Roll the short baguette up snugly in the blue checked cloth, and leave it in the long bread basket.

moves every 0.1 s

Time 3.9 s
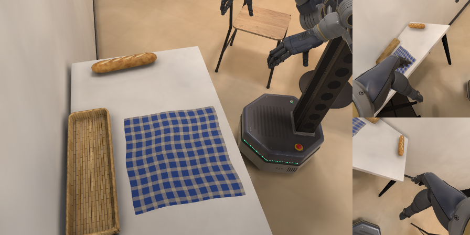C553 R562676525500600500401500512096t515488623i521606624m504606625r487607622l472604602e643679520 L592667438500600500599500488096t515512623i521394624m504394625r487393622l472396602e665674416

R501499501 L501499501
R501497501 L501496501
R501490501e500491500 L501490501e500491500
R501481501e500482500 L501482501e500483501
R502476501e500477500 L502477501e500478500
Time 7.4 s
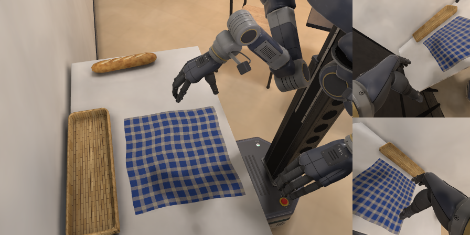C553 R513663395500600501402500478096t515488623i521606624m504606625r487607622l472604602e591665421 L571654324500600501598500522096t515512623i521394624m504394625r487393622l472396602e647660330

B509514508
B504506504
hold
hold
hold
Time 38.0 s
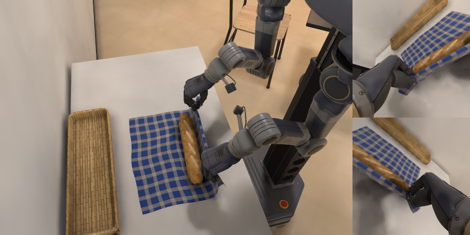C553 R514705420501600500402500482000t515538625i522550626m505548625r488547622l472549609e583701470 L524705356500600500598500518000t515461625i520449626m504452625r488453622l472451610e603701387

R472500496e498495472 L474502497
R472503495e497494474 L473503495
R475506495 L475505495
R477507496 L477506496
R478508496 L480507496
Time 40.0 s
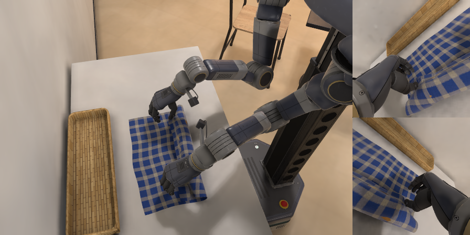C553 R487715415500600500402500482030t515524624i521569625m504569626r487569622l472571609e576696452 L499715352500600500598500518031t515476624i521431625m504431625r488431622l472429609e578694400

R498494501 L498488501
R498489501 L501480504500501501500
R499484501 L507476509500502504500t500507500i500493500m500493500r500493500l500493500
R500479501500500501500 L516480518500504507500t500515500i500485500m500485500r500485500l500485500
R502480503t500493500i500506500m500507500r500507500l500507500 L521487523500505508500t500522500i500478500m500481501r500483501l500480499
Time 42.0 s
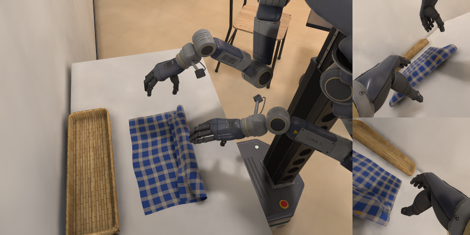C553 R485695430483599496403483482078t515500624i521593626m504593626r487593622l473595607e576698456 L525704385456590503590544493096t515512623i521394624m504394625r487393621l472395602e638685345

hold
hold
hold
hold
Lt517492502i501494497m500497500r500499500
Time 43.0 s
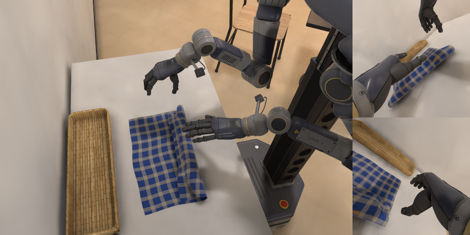C553 R485695430483599496403483482078t515500624i521593626m504593626r487593622l473595607e576698456 L525704386456590504590544493047t576420589i525364605m504353609r484366608l465386595e639684345

Lt483478487i501495494m500493493r498490491l496493492
Lt491492494r499496495
L501501501t496497499i500500499l499497497
L500508500i501496495
L499517500
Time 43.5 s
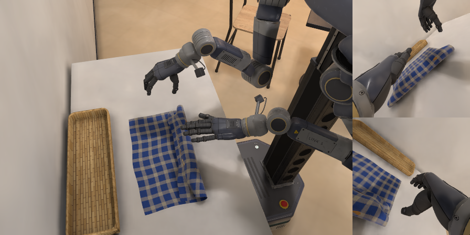C553 R485695430483599496403483482078t515500624i521593626m504593626r487593622l473595607e576698456 L525705386456590504590544493027t557396574i526362604m504346602r482356597l461380589e639684345

L497529500t501500500l499498497
L496539500t501500500l499498497
L497538500e502503509
L498532500t499500500i500497496e500503508
L497522500e498505507
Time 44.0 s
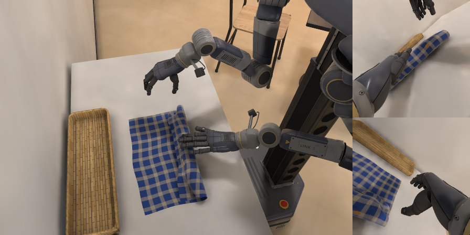C553 R484695430483599496403483482078t515500624i521593626m504593626r487593622l473595607e576698456 L523724386456590504590544493028t556396574i527360601m504346602r482355597l460379588e640686350

L493512499e494506504
L484505498i500497496e484509500
L475504496i501500499e475512498
L468504494499500499500i501500499l500497497e468514499
L463502492i500500499l499497496e465515502
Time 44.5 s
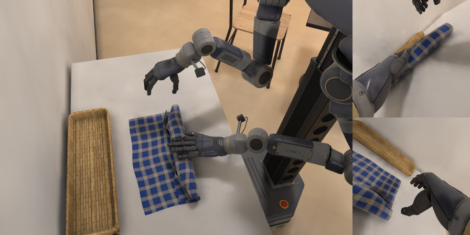C553 R485695431483599496403483482078t515500624i521593626m504593626r487593622l473595607e576698456 L514727384455589504589545493030t556396574i526357598m504346602r482355597l460379587e631691351

L461501493i501500498e464515507
L462499494i500500497l500500499e466514513
L466500494t499500501i500500498l500501501
L468500495i500498497
L475501496t500501502i500499499e478510525
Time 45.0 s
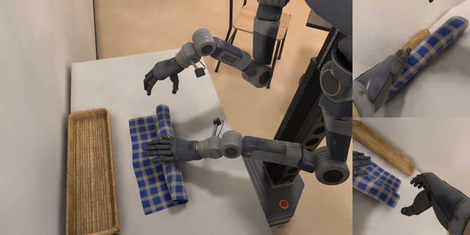C553 R485695431483599496403483482078t515500624i521593626m504593626r487593622l473595607e576698456 L491727380456590504589544493028t555395573i527358597m504346602r482355597l460377584e613698358

L485503497t500501502i500499500e486507519
L491503498t501501503
L496506498499499499500e494503513
L504515499499499496500t501502503e501505536
L505516500499500495500t501502503e499505558
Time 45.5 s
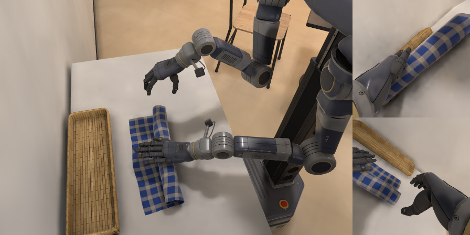C553 R485695431483599496403483482078t515500624i521593626m504593626r487593622l473595607e576698456 L487728379457590505590543494028t555394572i527357597m504346602r482355597l460377585e609701369

L492505499499501499500t501503504e484501564
L483500497498501502500t502503505e477498548
L481499495t502503505e477497532
L487501497497501501500t502503505
L489501498
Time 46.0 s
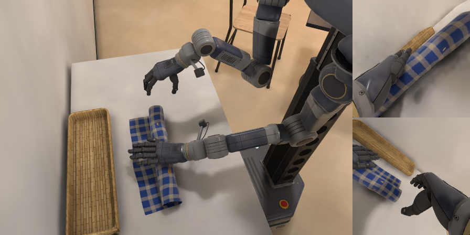C553 R484696431483599496403483482078t515500624i521593626m504593626r487593622l473595607e576698456 L480727378456590505590544494030t555397575i527357597m504346602r482355597l460377585e600700392

R502498501500500501500 L480502497
L473503495t503502500
L475503495t503501499
L483499496t501500500
L492496499t501500500
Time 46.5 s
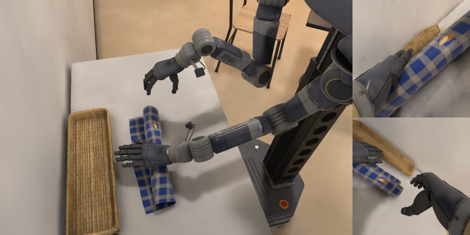C553 R484695431483598497403482482078t515500624i521593626m504593626r487593622l473595607e576698456 L469727376457590504590543493032t558399577i527357597m504346602r482355597l460377585e585696400

R502499500 L502491501t499499499
L514487503t498498498
L525488504t498498498e525507495
L533493506
L537498506t499499499
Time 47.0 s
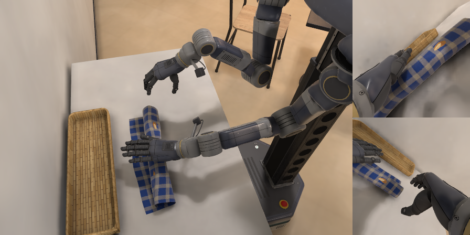C553 R484695431483598496403482482078t515500624i521593626m504593626r487593622l473595607e576698456 L478722378456590503590544492030t556397575i527357597m504346602r482355597l460377585e596699396

L535499505
L531497504e540502420
L529497505e530493426
L530502506e526489451
L525501507e520490472
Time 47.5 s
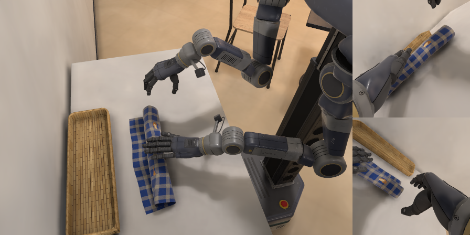C553 R484695430483598497403482482078t515500624i521593626m504593626r487593622l473595607e576698456 L495722380456590503589544492030t556396574i527357597m504346602r482355597l460377585e617699361

L518500505e514493485
L509500504e506497493
L503500502
hold
hold
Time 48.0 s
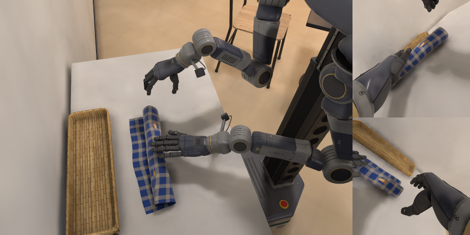C553 R484695431483598497403482482078t515500624i521593626m504593626r487593622l473595607e576698456 L500722381456590504590544492030t556396574i527357597m504346602r482355597l460377585e620697357

L496501500
L491503499
L490507499
L490510499
L491510499
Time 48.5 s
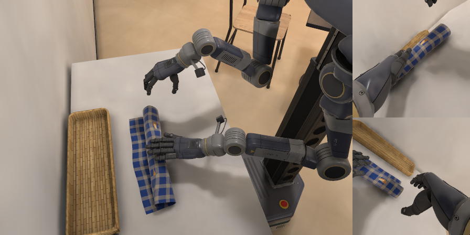C553 R484695431483598497403482482078t515500624i521593626m504593626r487593622l473595607e576698456 L495725381456590504590544492030t556396574i527357597m504346602r482355597l460377585e617698361

L492508499
L486503498
L480500496
L479502497e475506568
L481503498e469499581
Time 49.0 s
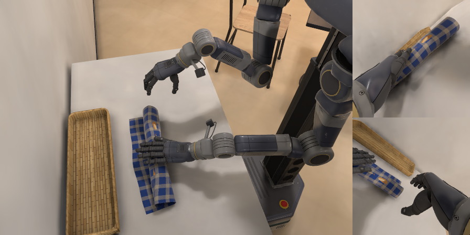C553 R484695430483598497403482482078t515500624i521593626m504593626r487593622l473595607e576698456 L486728379457590504590544493029t556396574i527357597m504346602r482355597l460377585e608702379

L480500497e465493562
L479499496
L473500495
L466502493t500501502
L463503492
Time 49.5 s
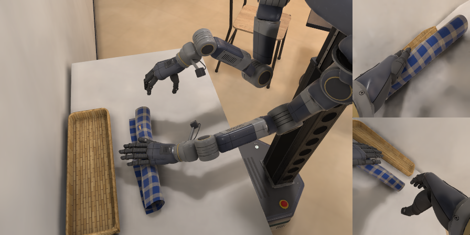C553 R485695431482598497403482482078t515500624i521593626m504593626r487593622l473595607e576698456 L471727377456590505589545493028t555395573i527357597m504346602r482355597l460377585e587696401

L463503492t501502503
L466501493t502502502
R501499500 L471502493
R497500496 L478502494t500501500
R492501490499499501500 L486502497
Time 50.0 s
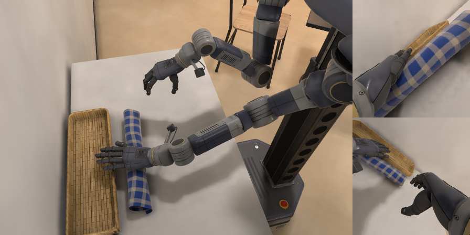C553 R484695430483598496403482482078t515500624i521593626m504593626r487593622l473595607e576698455 L454727373456590504590544493031t557397576i527357597m504346602r482355597l460377585e567688401

R485501483497498502500 L493496499t500500499
R478501476495498503500 L498489500
R474501472495498504500 L502479496500499500500t499499499
R473502471495498505500 L505470493501498499500e494493508
R472502470495497505500 L510464485504496497500t499499500e492490509
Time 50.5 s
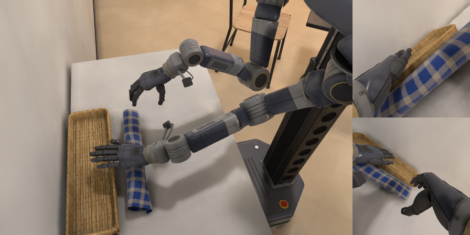C553 R471697417477597488405476480078t515500624i521593626m504593626r487593622l473595607e571694448 L452719371457590504590543494030t555397574i527357597m504346602r482355597l460377585e564686403

R472502470495497505500 L516462478506494496500e490490506
R473501471495498504500 L518464472506493495500e487489503
R475501473495498504500 L519468472506493495500
R481501479496498504500 L515475477506494496500
R488501487497499503500 L510483486504496497500
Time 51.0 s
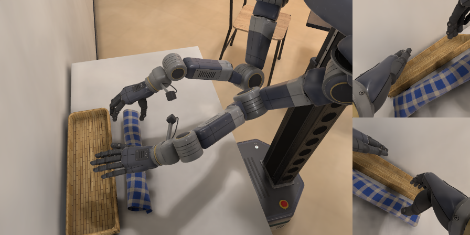C553 R456698401472594479408467478078t515500624i521593626m504593626r487593622l473595607e563688440 L461701358463593510593536510030t555396575i527357597m504346602r482355597l460377585e558681404

R495500494 L506491494
R499500499
hold
hold
L500499500t503501500i500501501
Lt518517510i498508509m500506506r501502502
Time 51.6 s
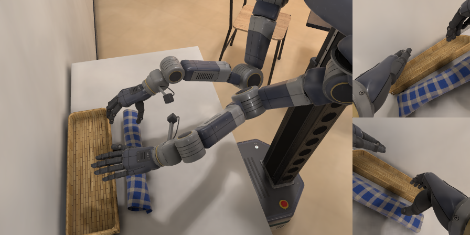C553 R454698399471593478408466479078t515500624i521593626m504593626r487593622l473595607e562688440 L462699356465593510593534512030t556396575i527357597m504346602r482355597l460377585e557680404

Lt522545528i497517516m500516513r502509510l502503504
Lt503573543i495531523m500531519r503518516l505507508
Lt461589540i496524516m500539516r504532520l509513513
Lt441575522i498517509m500529509r503523513l509513512
Li499510504m500516503r502517507
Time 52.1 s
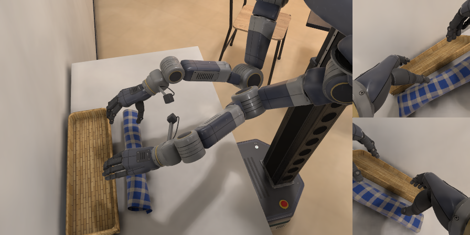C553 R454698399471593478408466479078t515500624i521593626m504593626r487593622l473595607e562688440 L462699356465593510593534512089t540492626i521388622m504389624r486385619l468388597e557680404

Lt476520497r501508503l503505504
Lt491507498l501503502
Ll501502501
hold
Lt500499500i500503501m500502500r500502500l501501501
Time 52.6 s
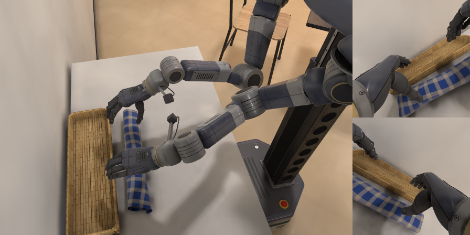C553 R454698399471593478408466479078t515500624i521593626m504593626r487593622l473595607e562688440 L462699356465593510593534512096t515512623i521394624m504394625r487393622l472396602e557680404

R502500500 L502501501t500490501i500510501m500511500r500510500l501507504
R503503501 L503503501t500491501i500509501m500512500r500512500l501508505
R505506501 L505505501t500492501i500507501m499506501r500505500
R507509502 L507507501500501500500i500502500m499501500r500504500
R508512502500501500500 L508510501t500493501i500504501m500501500l500501500
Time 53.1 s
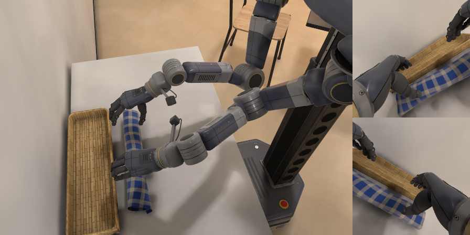C553 R456701400470593478408466479078t515500624i521593626m504593626r487593622l473595607e564689442 L463701356465593510593534511083t515502624i521405626m504404626r487403622l473405607e559682403

R508513501 L508511502500501500500t500499500i500499500m500499500
R507514501500501500500 L507512502t500496500i500502500m500501500
R505515501 L505514501t500502500i500499500
R504516501e505502503 L503516501t500496500i500502500m500502500e504503500
R502518501 L502517501500501500500t500501500i500500499m500502500e503502499
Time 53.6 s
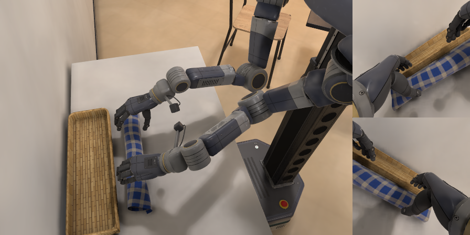C553 R459710400470593479408466480078t515500624i521593626m504593626r487593622l473595607e568692445 L466710357465593511593534510077t515498625i521407626m504406625r487406622l474408608e563685403

R501519500 L501518501i500501500
R500517500t500501500i500499500m500499500r500499500l500499501 L500518500t500501500i500501500r500502500l499502501
R500513501t500505500i500496500m500495500r500496500l500496502 L500513500t500497500i500506500m500505500r500505500l499506501
R500509501 L501508500i500504500r500505500
R499505501t500505500i500496500m500495500r500496500l500497501 L500505501i500505500m500505500r500505500l500504500
